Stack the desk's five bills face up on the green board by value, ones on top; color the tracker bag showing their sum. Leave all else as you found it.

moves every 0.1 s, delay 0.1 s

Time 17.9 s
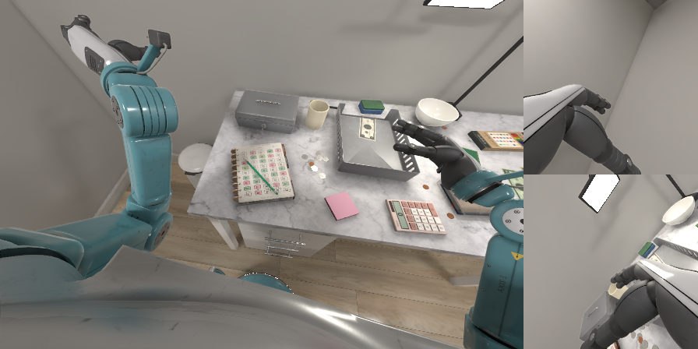C556 R580570325416499553552523582096t515488623i521606624m504606625e594604218 L435537355491519598591541501096t515512623i521394624m504394625e436602283 E514557

hold
E490499
E465495
E432490
E404486
E393484
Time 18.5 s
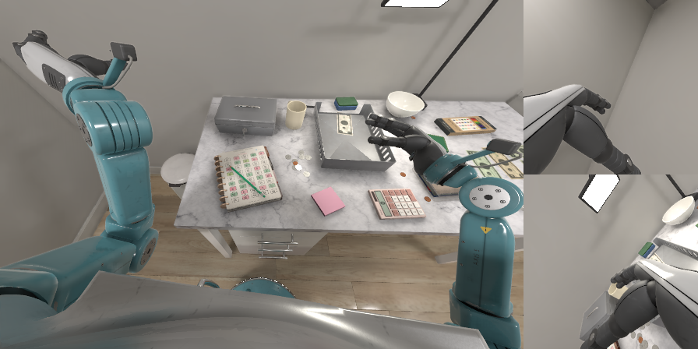C555 R563571336407499538537523590096t515488623i521606624m504606625e596605234 L415537340474519595590541517096t515512623i521394624m504394625e428603270 E504556

E402486
E430490
hold
hold
hold
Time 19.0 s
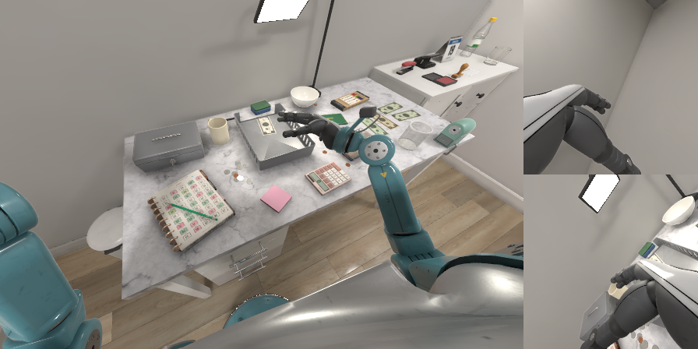C551 R517572351400499497497523597096t515488623i521606624m504606625e588606270 L380538295438519576575541551096t515512623i521394624m504394625e420604236 E481552

hold
hold
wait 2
R500496500e511492501 L500496499e502497500
R500489499e527476504 L500489499e506491500
R501481499e534463505 L501481499e509483499
